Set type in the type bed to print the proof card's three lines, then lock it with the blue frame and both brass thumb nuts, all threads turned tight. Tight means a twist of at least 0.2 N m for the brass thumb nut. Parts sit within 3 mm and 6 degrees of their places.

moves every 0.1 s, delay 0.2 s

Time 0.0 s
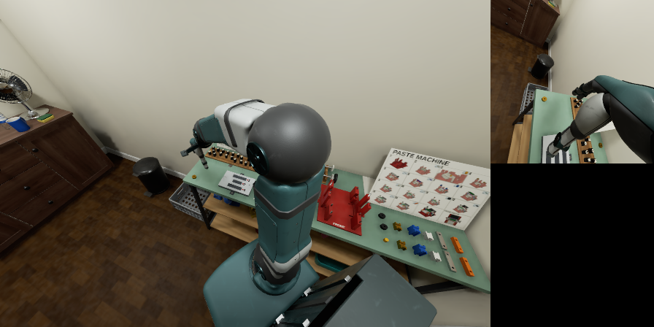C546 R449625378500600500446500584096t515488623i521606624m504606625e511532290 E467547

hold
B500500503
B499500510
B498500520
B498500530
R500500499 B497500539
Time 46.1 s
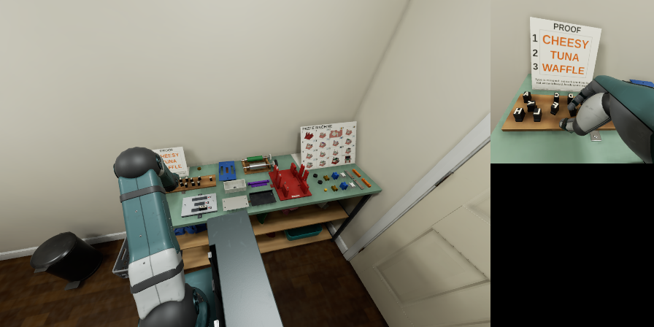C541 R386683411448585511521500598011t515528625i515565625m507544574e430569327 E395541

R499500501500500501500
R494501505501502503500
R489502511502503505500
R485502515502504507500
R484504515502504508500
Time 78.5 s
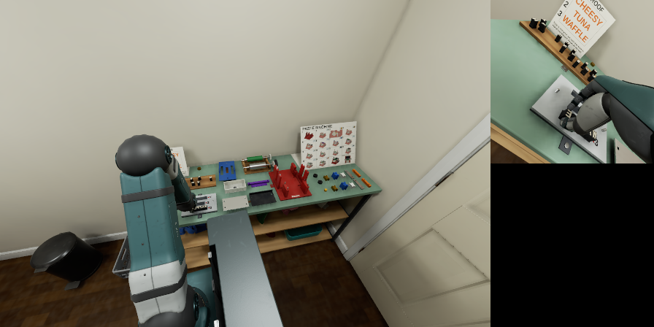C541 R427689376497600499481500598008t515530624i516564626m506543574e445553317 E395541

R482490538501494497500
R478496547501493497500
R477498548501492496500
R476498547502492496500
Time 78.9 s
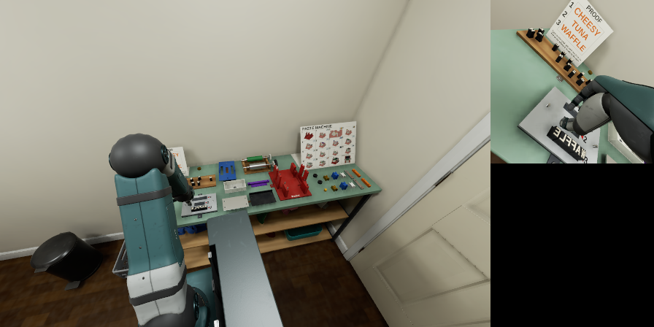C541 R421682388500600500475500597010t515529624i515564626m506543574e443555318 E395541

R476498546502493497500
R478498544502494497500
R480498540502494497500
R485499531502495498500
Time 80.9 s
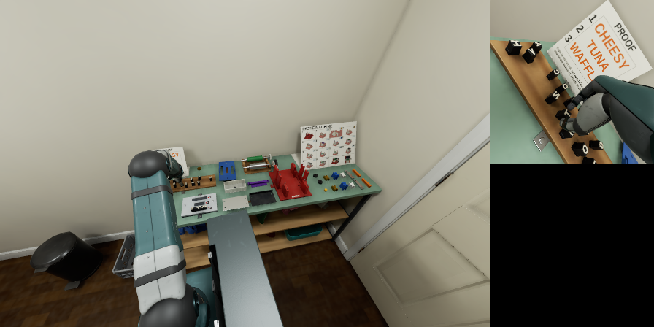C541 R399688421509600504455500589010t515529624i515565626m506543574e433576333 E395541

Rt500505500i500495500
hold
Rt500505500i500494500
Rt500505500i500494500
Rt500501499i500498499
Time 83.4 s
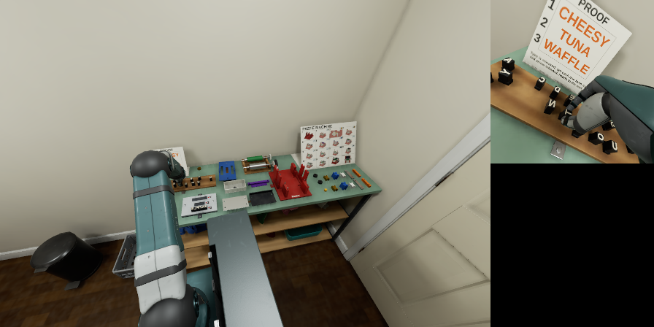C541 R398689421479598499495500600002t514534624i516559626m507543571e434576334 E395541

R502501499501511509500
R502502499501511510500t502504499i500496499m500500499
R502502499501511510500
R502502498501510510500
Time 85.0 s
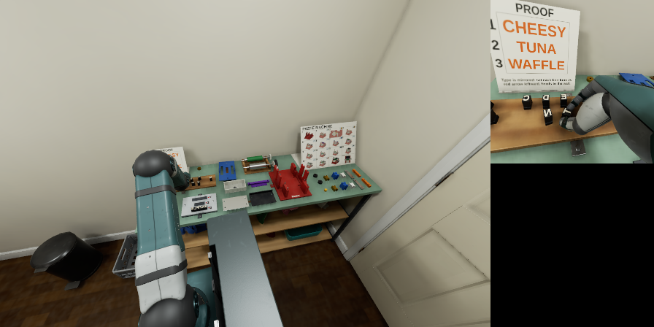C541 R399690421449584517531500595009t516529624i516564626m507543571e435576334 E395541

Rm500500502
Rm500500502
hold
Rm500500502
hold
R500498500
R500494500t500498500i500502500
R500486500501499499500
R501480500501497497500
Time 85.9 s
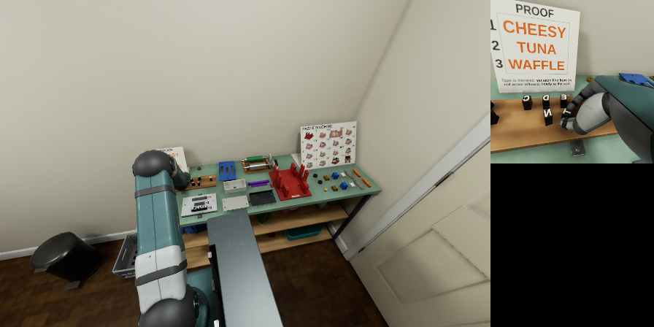C541 R399689421449584517531500595009t515530624i516564626m507543574e435575333 E395541

R501484500501493493500
R501492501501490489500
R501496501501488487500
R501497501501487487500
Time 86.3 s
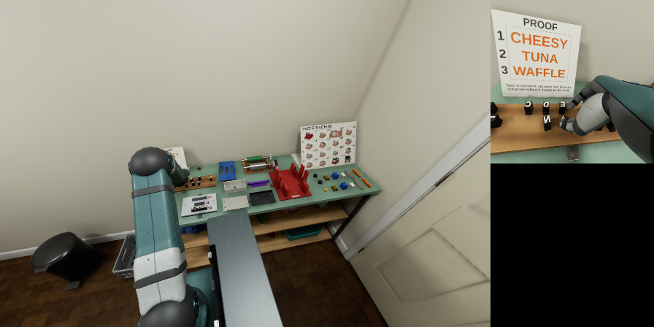C541 R399683421454588515524497597012t515528624i516566626m507543575e436571331 E395541

R501498500501487487500
R501498501502487487500
R501498501502487487500
R501498500501487488500
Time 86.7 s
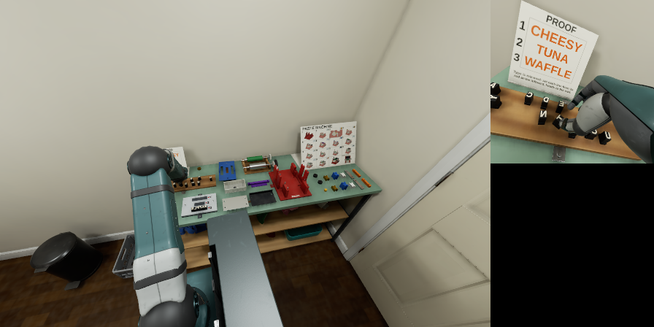C541 R400682421471595509504492600012t515528624i516566626m507543575e436570330 E395541

R500498500501487488500
R500499500501487488500
R501499500501487488500
R501499500502486488500
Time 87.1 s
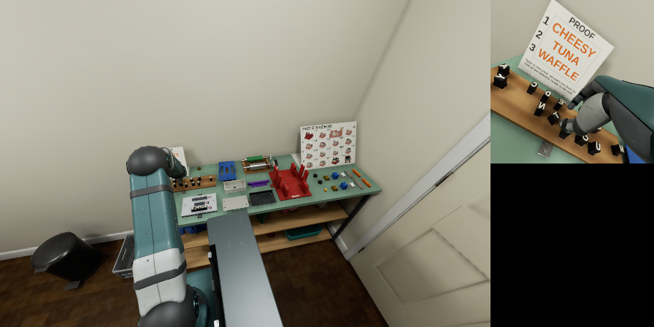C541 R401681421488599507482491598012t515528624i516566626m507543575e436570330 E395541

R501499500502486488500
R501499499501487489500
R501499499501487489500
R500498500501488490500
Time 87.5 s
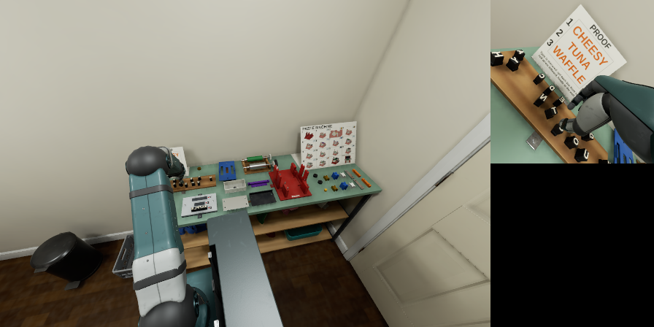C541 R403681421504600508461494592012t515528624i516566626m507543575e435570330 E395541

R500499500501491492500
R501500500500493495500
R501500499500496497500
hold
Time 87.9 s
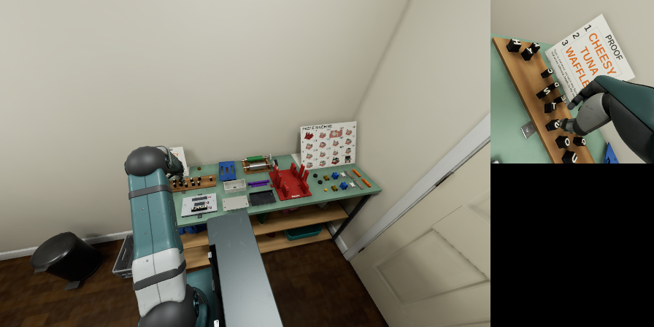C541 R403681421516598511446499584012t515528624i516566626m507543575e435570330 E395541

hold
hold
R498501500502498499500i499499500
R497501499504495497500
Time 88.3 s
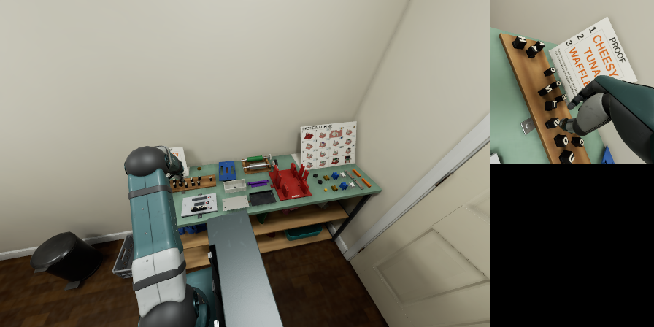C541 R404680421518598512444500583012t515528624i516566626m507543575e435570330 E395541

R496502498505491495500
R494502498507489494500
R493503498508488493500
R494503497509487492500
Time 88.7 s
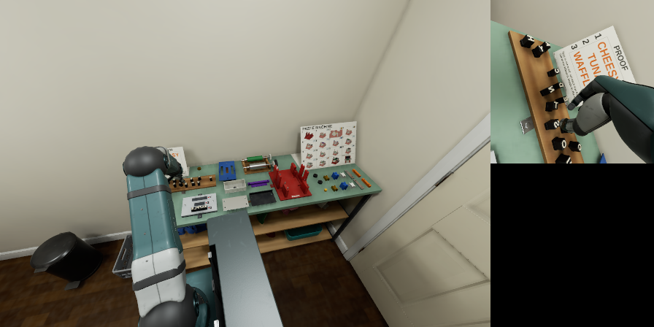C541 R402681421522595522434498575011t515528624i515565626m507543575e434570329 E395541

R494504497509487492500
R493503497509488492500
R493503497509488492500
R494504497509489493500
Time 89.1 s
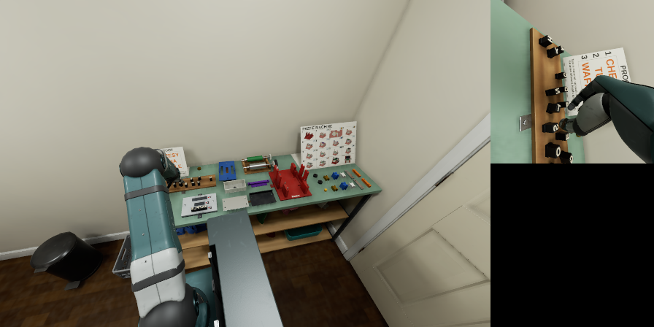C541 R399682420527588539420498561011t515528624i515565626m507543575e432570329 E395541

R496504498507492494500
R497504498505494495500
R497507499504496497500
R498509499502498498500
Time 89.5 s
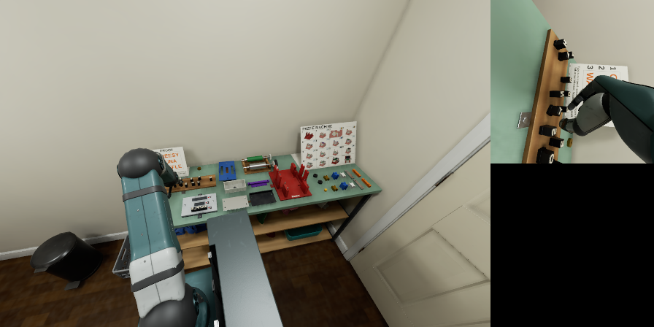C541 R397684420529580552413500549011t515528624i515565626m507543575e430571329 E395541

R499509500501499499500
R500509500
R500506500
hold
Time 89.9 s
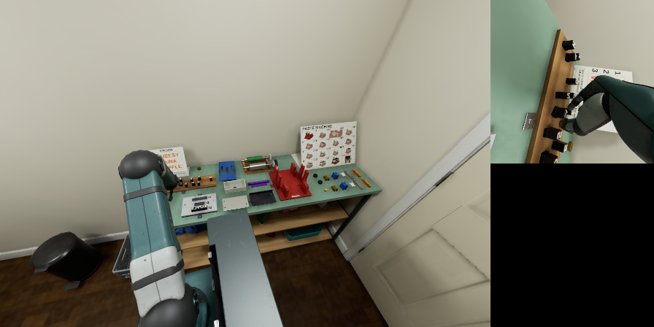C541 R397688420529579555412500547011t515528624i515565626m507543575e429574331 E395541

hold
Rt500505500i501493500
hold
Rt500505500i501492499
Ri501494499
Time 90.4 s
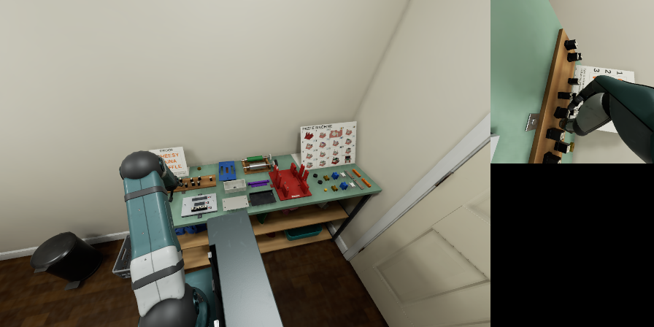C541 R397688420529579555412500547008t515530624i515562626m507543575e429575331 E395541

Rt500503499m500500499
Rm500500497
hold
Rm500500497
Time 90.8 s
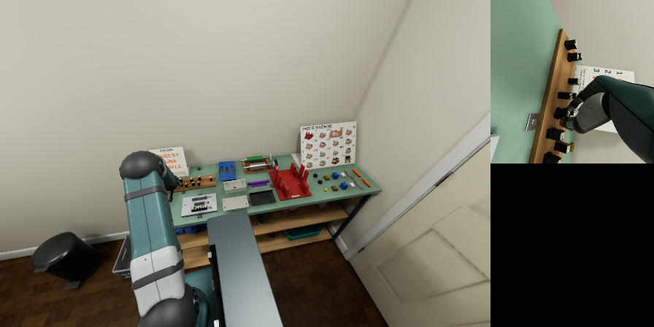C541 R397688420529579555412500547005t515531625i516559626m507543574e429575331 E395541

hold
hold
R500501500
hold
R500501500497503502500
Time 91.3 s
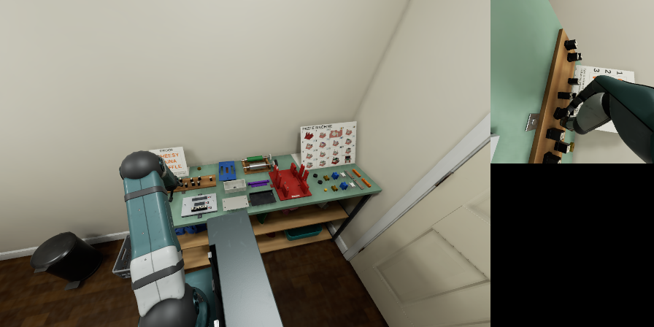C541 R397688420529579555412500547005t515531624i516559626m507544571e429575331 E395541

R500501501494505504500
R501500502492507505500
R501500502490509505500
R500500502490509506500
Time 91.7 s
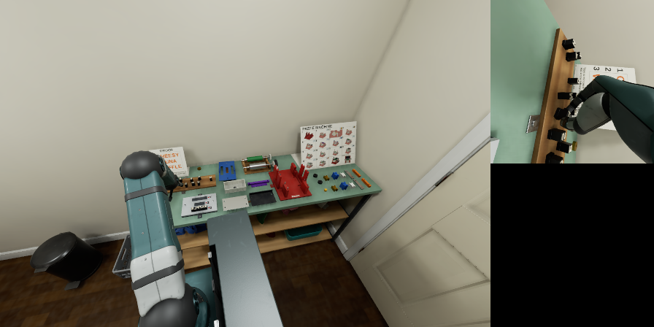C541 R397689420529583548414499552005t514531624i516559626m507544571e430575331 E395541

R500500502492510506500
R500500502492510507500
R500501502492511507500t502503499m500500499
R501501502493511507500
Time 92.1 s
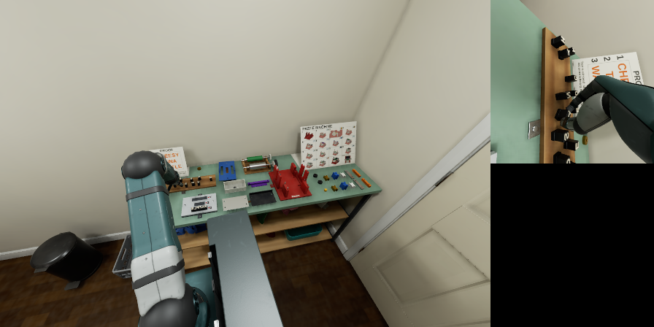C541 R397689420526591532423500564005t514531624i516559626m507544571e430575332 E395541

R501501502493511506500
R501500502494511507500
R501500501495511507500
R501500501495511507500
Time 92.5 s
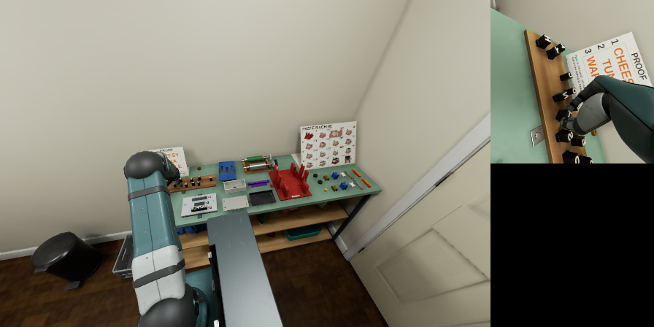C541 R397689421521596518435500576005t515531624i516558626m507544570e431576332 E395541

R502501502495511507500
R502501502495511507500
R501501501496511507500
R501501500497509506500
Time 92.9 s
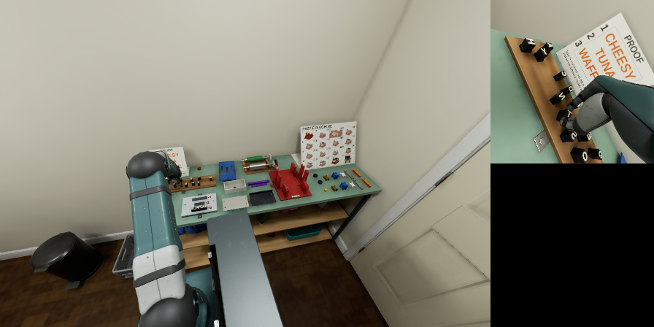C541 R397689421512599507449500586005t516531624i516558626m507544570e432577333 E395541

R501501500498507505500
hold
hold
R500501500500500500500
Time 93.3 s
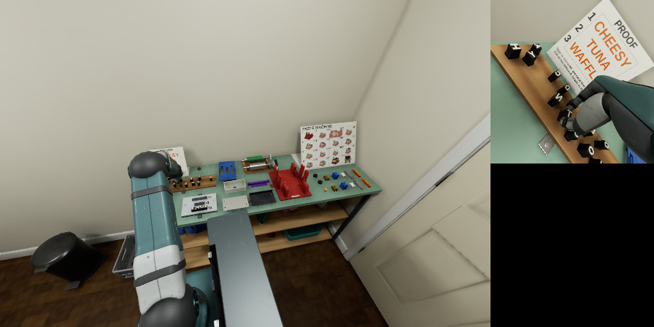C541 R397689421505600502460500592005t516531624i516558626m507544570e432577333 E395541

R500499500
R500490500
R502481500
R513477494500502500500
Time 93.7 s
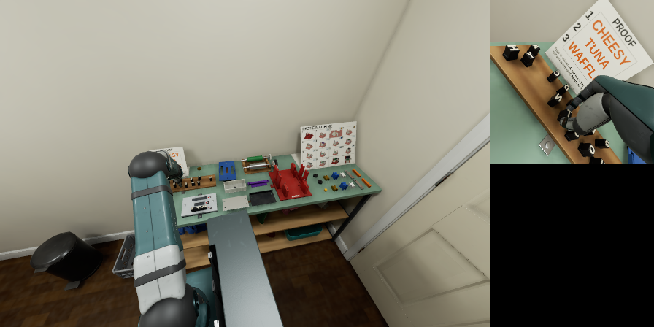C541 R398689421505600502460500592005t516531624i516558626m507544570e432576333 E395541

R526480488500504500500
R536488484500505500500
R542497482499506500500
R545501481499507500500
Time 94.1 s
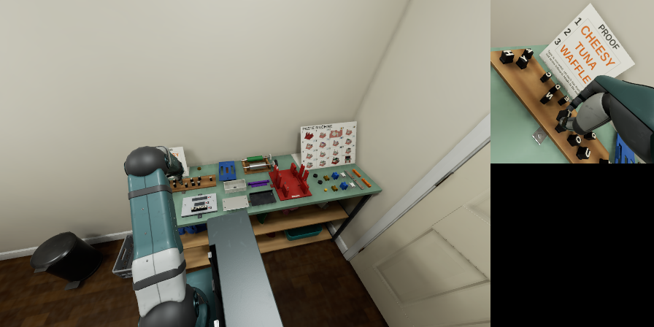C541 R405680417504600502464499593005t516531624i516558626m507544570e437567328 E395541

R545501481500507500500
R542502482500507500500
R537505484499506500500
R528505489499504499500
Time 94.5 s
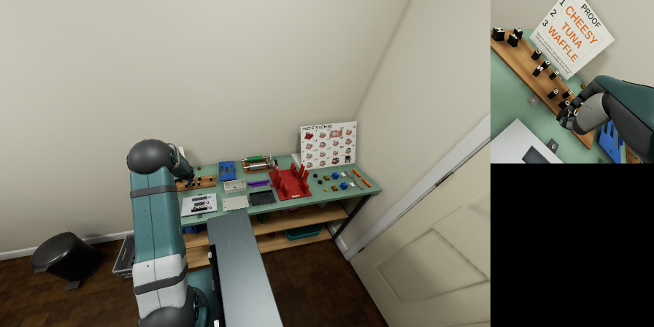C541 R424680409504600502474499597005t516531624i516558626m507544570e445560324 E395541

R519504493500503499500
R510502496
hold
hold
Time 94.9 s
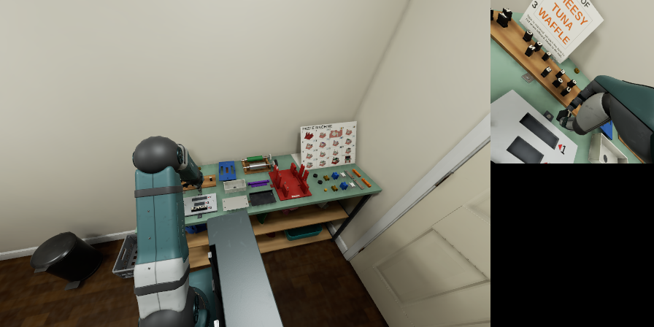C541 R434682404505600501480500598005t516531624i516558626m507544570e449559323 E395541

hold
R503502491497501500500
R505504481494501500500
R506505473492502500500
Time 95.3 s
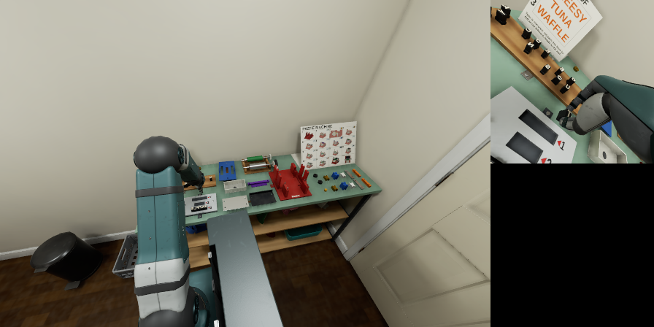C541 R435682402505600499480502598005t516531624i516558626m507544570e449558323 E395541

R507506470490502499500
R506507476491501499500
R504508486493501499500
R502508494
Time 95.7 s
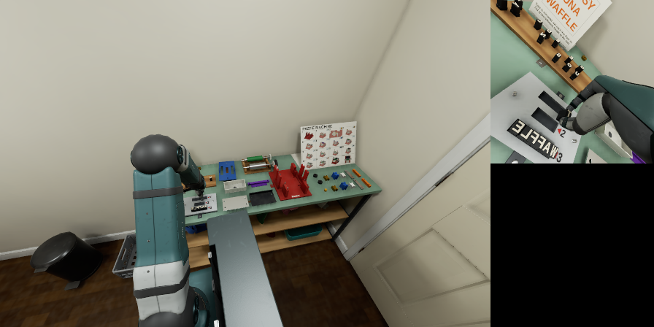C541 R438685390506599487483514597005t516531624i516558626m507544570e450556321 E395541

R501507498
R500505499
R500503500
R500502501
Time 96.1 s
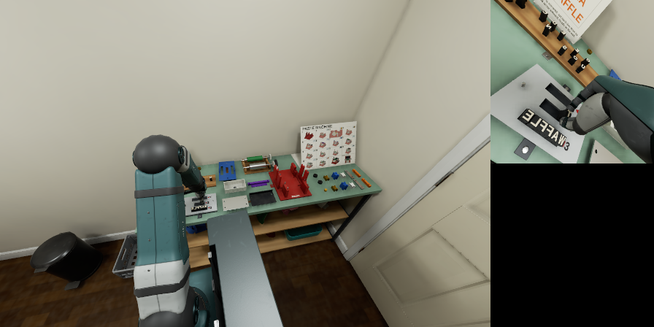C541 R438688389506598483483517597005t516531624i516558626m507544570e450557322 E395541

hold
R499500501
R499500502501500500500
R500501500504500500500
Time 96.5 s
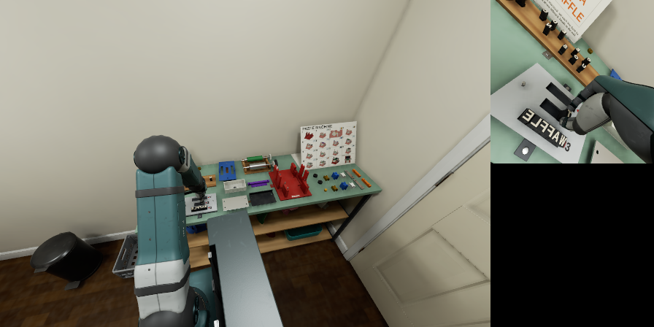C541 R438688389506598483483517597005t516531624i516558626m507544570e450558322 E395541

R500501497507500501500
R500501496509500501500
R501501497509500501500
R502501497507500501500
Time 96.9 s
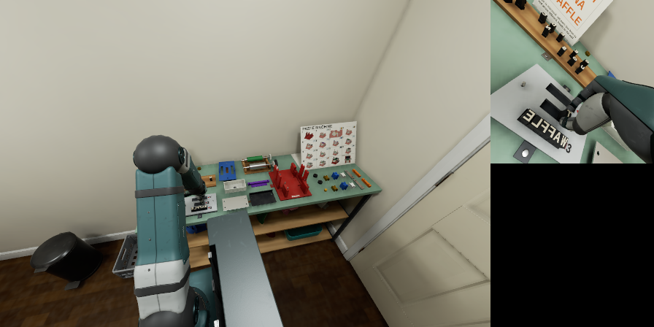C541 R438689389505600492483508598005t516531624i516558626m507544570e450557322 E395541

R503501498505500500500
R503501499503500500500
R503501500
R502502500
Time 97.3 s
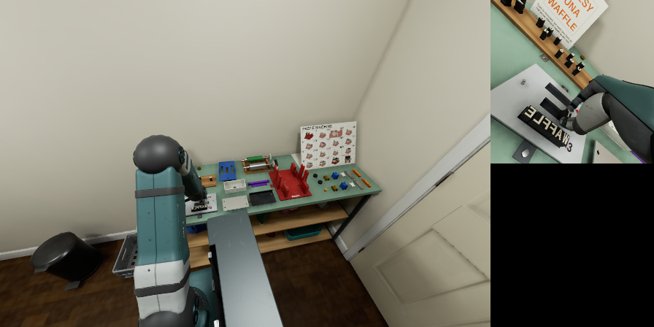C541 R439689388504600501483500599005t516531624i516558626m507544570e450557322 E395541

R500502500t499502500i500498499
Rt500501500i500499500
R500501499t500499500i500501500
Rt500497500i500503500
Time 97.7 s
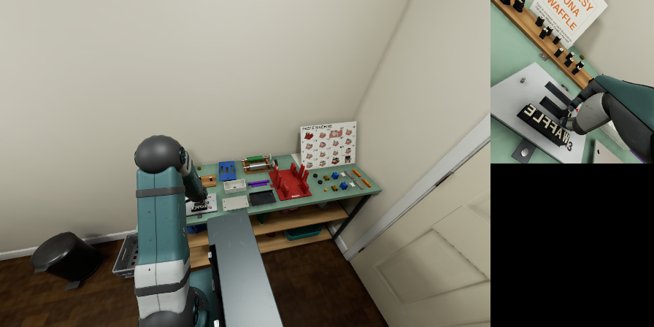C541 R440690388504600501483500599006t516530624i516558626m507544570e450558322 E395541

Ri500503500
hold
Rt500501500
hold
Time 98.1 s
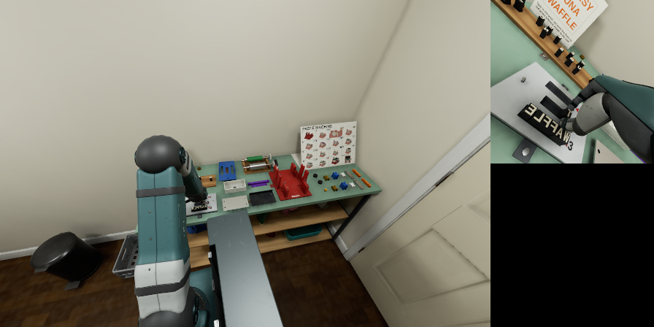C541 R440690388504600501483500599009t516528624i516561626m507544570e450558322 E395541

hold
R500489500t500499500i500505500m500500502
R499480504t499499500i499505499
R496481519
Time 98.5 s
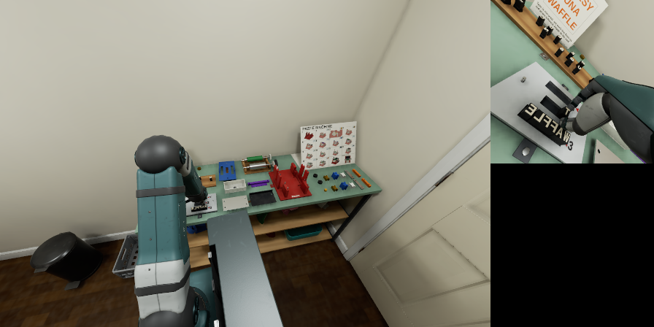C541 R440688388504600501483500599009t516529624i516562626m507544570e451556321 E395541

R492487536500501501500m499500502
R489493545m499500502
R489496547500501501500
R490498544500501501500i500499500m500500501
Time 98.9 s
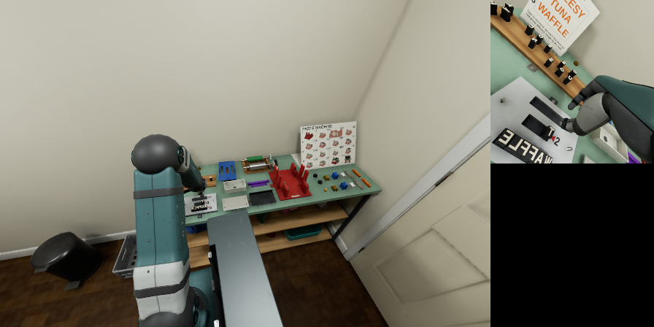C541 R437682401503600500484500599012t515528624i515566625m506544573e450558322 E395541

R491499539500501501500m500500501
R493499530501501501500
R495499520501501501500
R497500510
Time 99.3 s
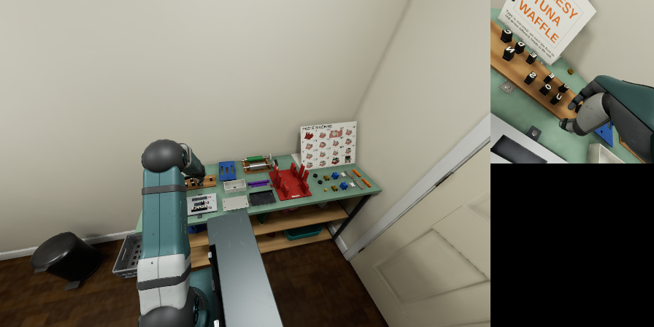C541 R433682418501600500485501599011t515528624i515566625m506543574e448566329 E395541

hold
hold
hold
R494501502500499500500
